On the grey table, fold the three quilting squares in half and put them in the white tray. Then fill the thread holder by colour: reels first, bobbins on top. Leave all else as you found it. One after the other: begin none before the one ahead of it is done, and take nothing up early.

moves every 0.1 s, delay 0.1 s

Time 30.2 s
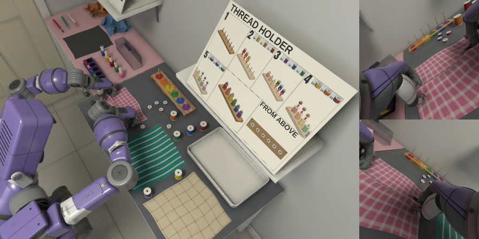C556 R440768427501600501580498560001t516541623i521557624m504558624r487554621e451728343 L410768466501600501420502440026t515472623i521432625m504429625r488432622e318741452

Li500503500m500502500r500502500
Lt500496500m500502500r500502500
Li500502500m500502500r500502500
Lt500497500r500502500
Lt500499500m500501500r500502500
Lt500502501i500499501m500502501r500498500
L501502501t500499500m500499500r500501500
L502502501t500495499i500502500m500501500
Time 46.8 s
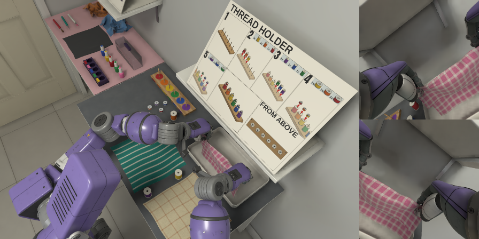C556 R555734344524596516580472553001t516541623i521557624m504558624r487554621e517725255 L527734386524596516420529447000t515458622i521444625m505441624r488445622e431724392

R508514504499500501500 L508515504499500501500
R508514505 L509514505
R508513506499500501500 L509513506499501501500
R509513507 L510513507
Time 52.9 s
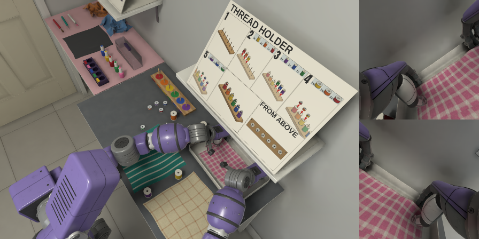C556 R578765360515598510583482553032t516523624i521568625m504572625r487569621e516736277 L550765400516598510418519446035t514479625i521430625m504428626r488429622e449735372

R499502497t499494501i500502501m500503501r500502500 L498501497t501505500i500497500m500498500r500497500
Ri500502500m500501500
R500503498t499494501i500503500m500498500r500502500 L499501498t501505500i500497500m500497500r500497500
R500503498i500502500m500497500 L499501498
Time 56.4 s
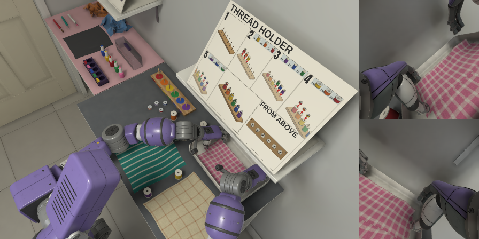C556 R572754351515598510583482553058t515510625i521583626m504583626r487584621e518731266 L541764397521597508409522465068t515495624i521412625m504412626r487411622e436741389

hold
R500500500
hold
Lt500502500i500498500m500499500r500499500
L500502500
L499502499t501503500i500498500m500498500r500498500
Lt501504500m500498500r500498500
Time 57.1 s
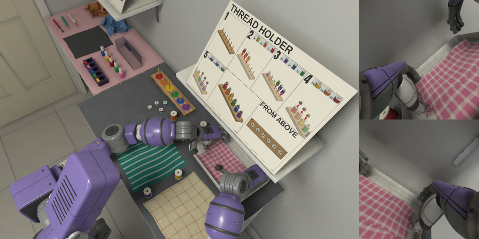C556 R572753351515598510583482553059t515509625i521584626m504584626r487584621e518731266 L541765397521598508409522465069t515495624i522411625m504411626r487410622e436741389

L498502499t501505500i499498500m500498500r500498500
L498502498t501506500m500498500r500498500
L498502498t501506500i500498500m500498500r500498500
L498502498t501506500i500498500m500498500r500498500
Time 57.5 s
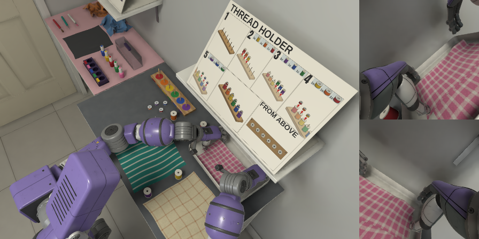C556 R572753351515598510583482553059t515509625i521584626m504584626r487584621e518731266 L541764396521598508409522465074t515498624i521409625m504409626r487408622e436741390

L497502498t501506500i500497500m500497500r500497500
L497502498
L497502498t500505499i500497500m500497500r500497500
L498502498t500504499
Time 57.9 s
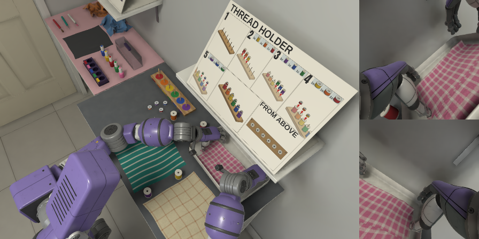C556 R572753351515598510583482553059t515509625i521584626m504584626r487584621e518731266 L539764395520598508409522465082t515503625i521406625m504406626r487405622e435741390

L498502498t500505499i500498500m500498500r500498500e496498503
L498502499
L498501499t500504500i500498500m500498500r500498500
L498501499
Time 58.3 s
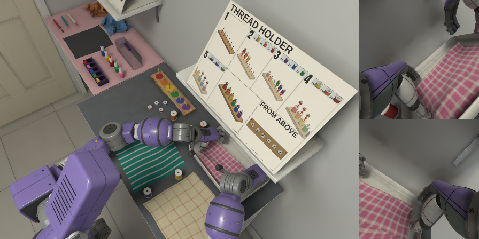C556 R572753351515598510583482553059t515509625i521584626m504584626r487584621e518731266 L539764395520598508409522465089t515507624i521403625m504403626r487403622e434741391

Lt501501500
Lt501499500
L500502500
Lt501498500
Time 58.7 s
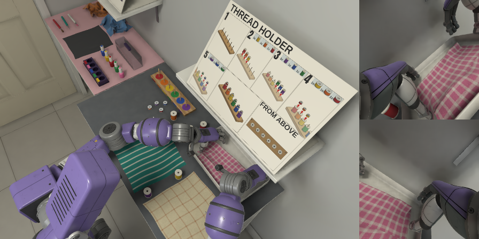C556 R572753351515598510583482553059t515509625i521584626m504584626r487584621e518731266 L538764394520598508409522465091t515508624i521402625m504402626r487401622e433741392

hold
Rt500501500i500499500m500499500r500499500 L500501500t500496500i500501500m500501500r500501500
R501500501t500505500i500498500m500498500 L501499500t500494502i500502501r500506500
R501501502499499501500t500502500i500499500r500498500 L501496501t500496501i500502500r500502500
R501501504t500502500i500499500 L502493501t500496501i500501500r500504500
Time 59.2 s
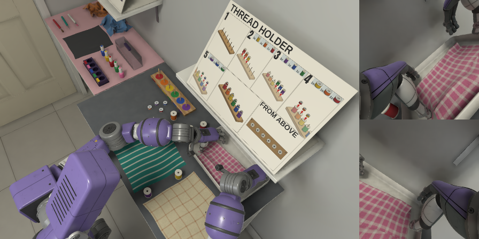C556 R572753351515598510583482553056t515512625i521583626m504582626r487583621e518731266 L538764394520598508409522465086t515504625i521403626m504403626r487405622e433741392

R501500504499499501500t500505499i500496499m500497499r500497500 L502492501t500493500i500503500m500501500
R501501504t500500499i500500499m500499500 L502493501t500499500i500502500m500504500r500501500
R501501504499499501500t500505500i500498500m500497500r500497500 L501495501t500499499i500503500m500504500r500502500
R501502505499499502500t500500501i500498500 L501497501500499500500t500499499i500503499m500505499
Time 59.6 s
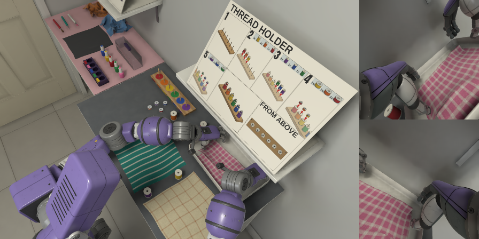C556 R573754353513599509582484555051t515514624i521581625m504580625r487581621e517731269 L539761395521598508409522465079t515499625i521406626m504405626r487407622e434739391

R501502506499499502500t500503500m500499499r500498500 L502498501499498501500i500503500m500505500r500504500
R502502505499499501500t500501500m500498500 L503499502499497501500t500496500i500504500m500505500r500504500
R502502505499498501500t500503500r500498500 L503500502499496502500t500498500i500502500m500501500r500506500
R502502506t500506499i500497500m500497500 L502500502499495503500t500493500i500504500m500501500
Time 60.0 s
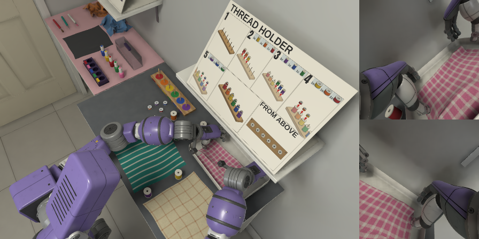C556 R573755355511599507582487556046t515517624i521578625m504578625r487578621e517731272 L540760396519598508410521462071t515496624i521410626m504411625r487411622e436738390

R501503506499499501500t500499500i500500501m501500500r500498500 L502500502499494503500t500496500m500505500r500503500
R501503505499499502500t500503500i500498501m500498500 L503500503499493503500t500495500i500505500r500505500
R502503505499499502500t500499500i500498500m500498500r500498500 L503499503498493503500t500496500i500507500m500507500r500505500
R502503505t500502500m500499500 L503499503498493503500t500496500i500505500m500505500r500505500
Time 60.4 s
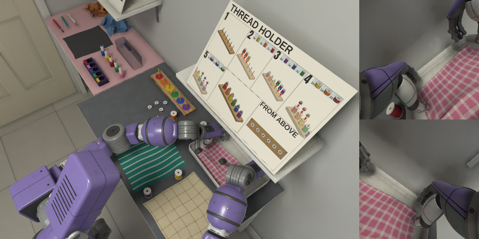C556 R574756357508600506581490558041t515520624i521577626m504576625r487576621e516730276 L540760397514599507413516454061t515491624i521415626m504416625r487417622e439736386

R501503505500499501500t500505499i500496499m500498499r500498500 L503500503498493503500t500494500i500505500m500505500r500505500
R501503504499498501500t500501500i500499500m500499500 L503500502499494503500t500496500i500505500m500505500r500505500
R501503503t500504500i500497500m500498500 L502499502499495502500t500496500i500505500m500505500r500505500
R501503503499499501500t500497501i500500501m500499501 L502500502499495502500t500496500i500505500m500505500
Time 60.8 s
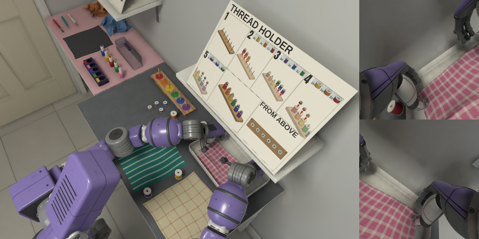C556 R574757359506600505580492560036t515523624i521574625m504574625r487574621e515730279 L542760397509599506417511445048t515485624i521422626m504423625r487424622e443734381

R501504502 L501501502499496502500t500496500
R501505502i500501500 L502501501500497501500t500499500i500501500m500501500
R500506501t500499500i500499500r500499500 L501502501500498501500t500496500i500503500m500502500r500501500
R500506501 L501504500t500498500i500501500m500501500
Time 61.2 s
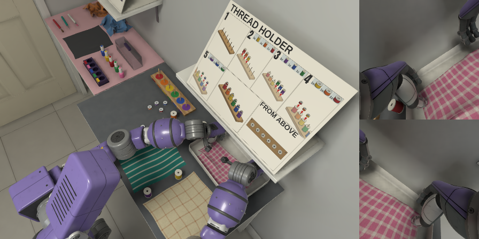C556 R574759360505600504579493560038t515520625i521573626m504573626r487574621e514731281 L542761398507600505420508441041t515482624i521426626m504426625r487426622e446732377

R501507501499499501500 L501505500500499500500t500497500i500502500m500501500
R501509501 L502507501500499500500t500499500i501500500
R500510502 L502508501
R501509501 L501508500499499501500
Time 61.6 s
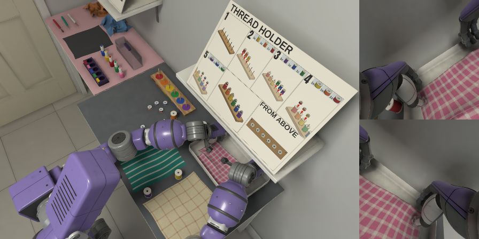C556 R574762361504600503579494561037t515520625i521572626m504573626r487573621e514732282 L542763399506600505421508440037t515479624i521428626m504427625r487427622e446733376

R500507501t500501500m500499500 L501507500
R500506500 L501506500i499500500
R500505500 L500505500
hold
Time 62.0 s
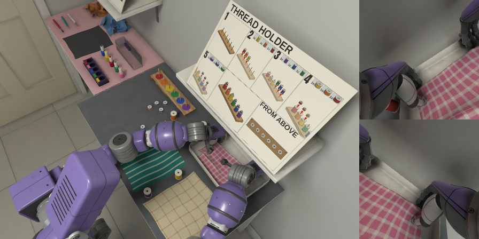C556 R575765361504600504579494561036t515521625i521572626m504572626r487573621e514734282 L543766398505600504421506439037t515479624i521428626m504427625r487427622e447734375

R500501500
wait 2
R500500500500500501500t500501500i500498500m500499500r500495500 Lt500498500i500502500m500502500r500505500
Rt500505499i500496499m500498499r500492500 Lt500495499i500503499r500507500
Rt500502500m500497500r500499500 L500501500500499501500t500498500i500503500m500502500r500502500
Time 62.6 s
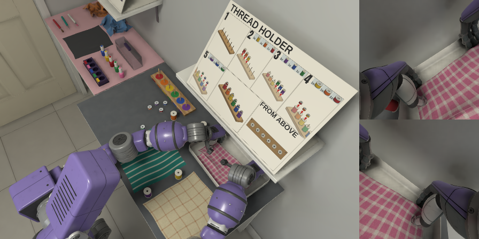C556 R575766361504600503579495561036t515521625i521572626m504572626r487572621e514734282 L543766398505600504421507439036t515479624i521428626m504428625r487428622e447734375

R500500500499500501500t500507500i500494500m500495500r500496500 Lt500494500i500507500m500507500r500505500
Rt500509500i500496500m500495500r500495500 L500500500499500501500t500491500i500509500m500505500r500506500
Rt500506500i500494500m500493500r500495500 Lt500489500i500505500m500507500
R500499500499500500500t500504500i500495500r500495500 L500500500499500501500t500496500i500505500m500505500r500506500
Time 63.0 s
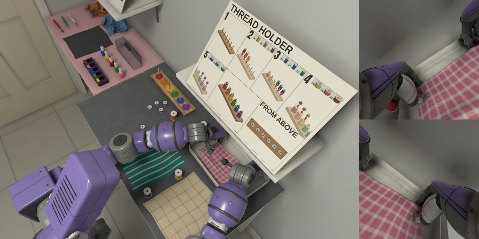C556 R575766361503600503579496561023t515529624i521566625m504567625r487566622e514734283 L543766398504600504421505438022t515472624i521436625m504434625r487435622e448734374

R500499500499500501500t500503500i500496500m500495500r500495500 L500501499t500497500i500505500m500505500r500506500
Rt500504500i500495500m500494500r500495500 L500501499499500501500t500497500m500505500e501496497
Rt500504500i500495500m500494500r500495500 L499501501i500505500m500505500r500506500e501494499
Rt500504500i500495500m500494500r500495500 Lt500496500i500505500m500505500r500506500e500495499
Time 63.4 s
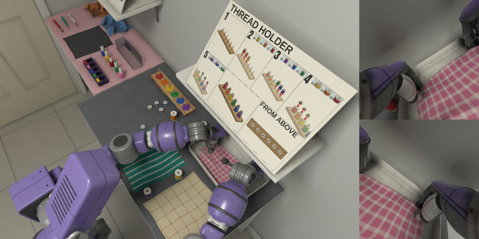C556 R574766361502600502579498561011t515534624i521560625m504560626r487559622e514733284 L543767398503600502421503438010t515466624i521442625m504440625r487442622e448733373

R500501500499500501500t499504500i500495500m500494500r500495500 L500500501500500501500t499496500i500505500m500506500r500506500
Rt499504500i500495500m500494500r500495500 Lt499496500i500506500m500506500r500506499
Rt500504500i500494500m500494500r500495500 Lt500495500i500506499m500506499r500505499
Rt500506500i500494499m500494499r500494500 Lt500494499i500507498m500506499
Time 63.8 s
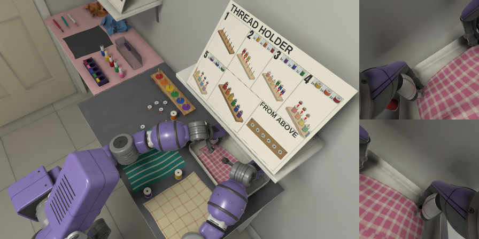C556 R574766361501600501579499561001t515538625i521554626m504552626r487553622e513732285 L542766398502600502421502438001t515462625i521446626m504447626r487450622e449731371

R500500500t500508499i500494498 Lt500494499i500504498m500504499
Rt500508498 Lt500492497i500506498
Rt501512496i499493498m501495498 Lt501487496i499508498m501504498
Rt501514495i499492497m501494497
